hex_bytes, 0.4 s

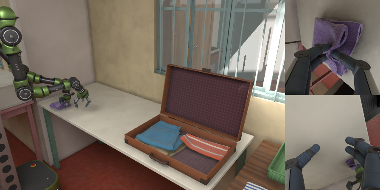R -511 828 1752, -23 95 20, -93 -15 -35, 55, tips 0 -37 145, 12 36 147, -12 36 146. L -725 881 1918, -50 72 48, 55 69 -46, 0, tips 0 5 141, 12 -9 144, -12 -9 144. Base. Camera 1699, -1 39 92, 100 2 0

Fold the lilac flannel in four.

8008008008008008008DD8008008008008008008008008007FF8047F78047EA7ECC708009A389E8006C286F8006C286F800800800
